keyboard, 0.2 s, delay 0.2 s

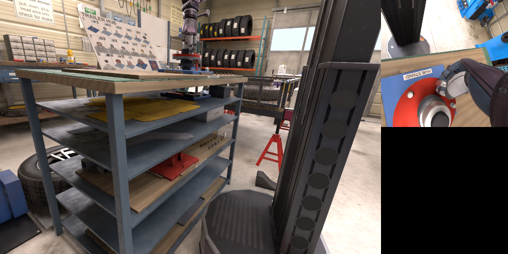R 1 -90 873, -2 93 37, 6 37 -93, 15, tips 14 26 104, 20 52 105, 5 55 105, -8 34 50, -17 33 45. Base. Camera 891, 2 30 95, 100 -5 0

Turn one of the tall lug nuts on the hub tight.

> r1 e21 thumb 1 -10 3 index 1 4 1 middle 0 7 2 ring 0 0 1 little 0 -1 2
